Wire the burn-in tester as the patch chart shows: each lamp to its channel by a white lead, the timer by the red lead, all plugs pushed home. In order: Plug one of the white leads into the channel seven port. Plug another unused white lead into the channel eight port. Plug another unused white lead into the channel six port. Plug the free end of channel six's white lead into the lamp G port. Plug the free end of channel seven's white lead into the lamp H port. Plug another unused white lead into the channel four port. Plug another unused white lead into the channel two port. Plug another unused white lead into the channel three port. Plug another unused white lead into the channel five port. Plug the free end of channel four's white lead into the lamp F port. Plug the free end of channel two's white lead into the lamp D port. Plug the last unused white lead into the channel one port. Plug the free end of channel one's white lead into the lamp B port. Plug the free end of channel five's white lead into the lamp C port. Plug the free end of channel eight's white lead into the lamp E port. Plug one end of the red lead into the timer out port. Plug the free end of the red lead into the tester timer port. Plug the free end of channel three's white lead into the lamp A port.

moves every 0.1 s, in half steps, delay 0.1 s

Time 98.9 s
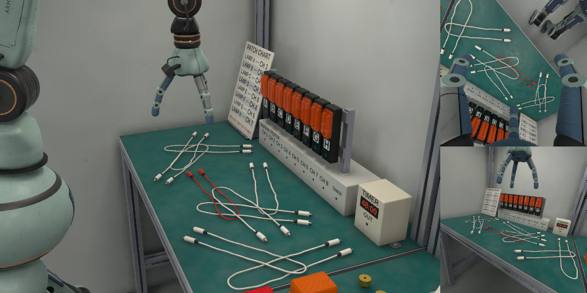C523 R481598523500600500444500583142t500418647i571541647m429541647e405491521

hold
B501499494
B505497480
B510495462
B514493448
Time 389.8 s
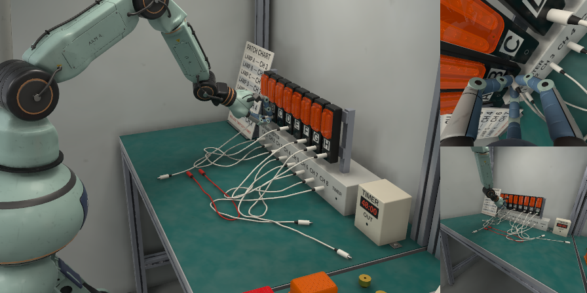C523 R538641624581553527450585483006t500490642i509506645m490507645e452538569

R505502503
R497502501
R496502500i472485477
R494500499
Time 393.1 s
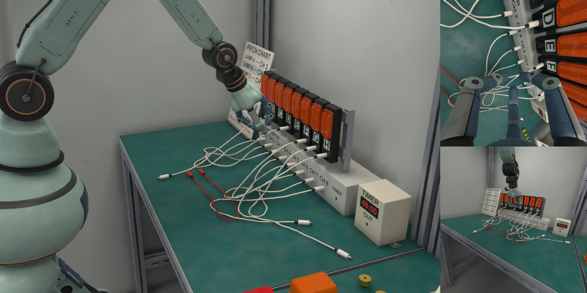C523 R529629567543589516587464466024t500480647i517510647m483510647e446509535

R530506415449426506500
R529508412452426505500
R530510410455426507500
R534512408460424508500
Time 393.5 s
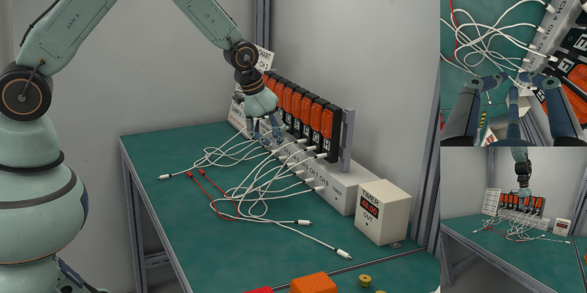C523 R535630547533594506590467529024t500480647i517510647m483510647e451512530

R535516406463422510500
R537518407467424512500
R538522406468424513500
R540524405471424513500
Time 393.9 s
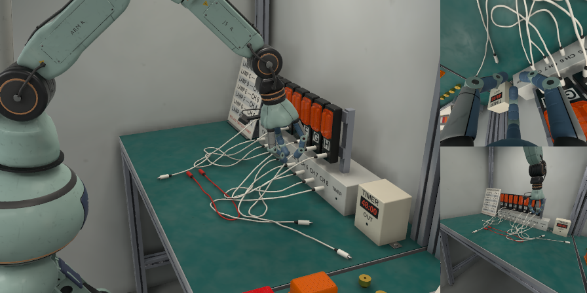C523 R543635527524597498559487580024t500480647i517510647m483510647e459519523

R540528405474424512500
R539532407475424513500
R542536406475422513500
R542540411478424512500
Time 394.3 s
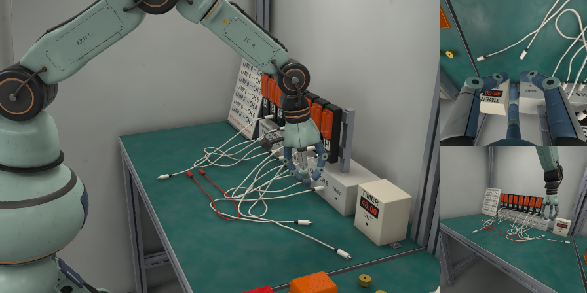C523 R552642506517598492505507600024t500480647i517510647m483510647e469531515

R541548415482422514500
R544558419482420514500
R540564433485428512500
R530562455490446508500
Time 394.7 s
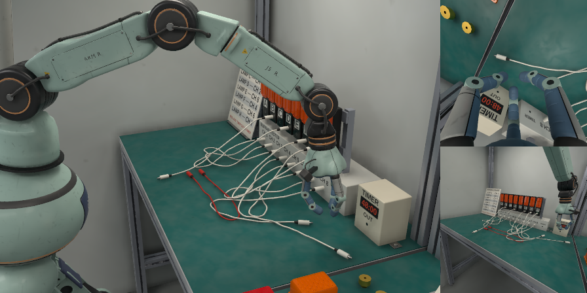C523 R561653489512599488450516585024t500480647i517510647m483510647e477550507

R520554475492466505500
R511534490497484501500
R506518499498496499500
hold
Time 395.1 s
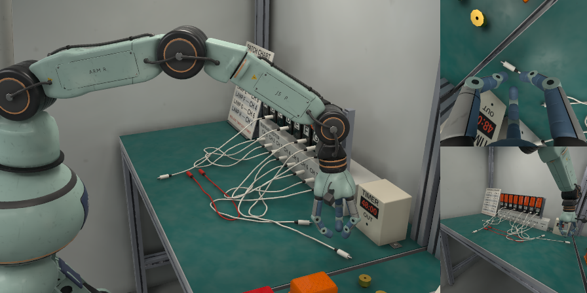C523 R563661486511599487437517575024t500480647i517510647m483510647e479559505

hold
hold
R504508493
R508518486
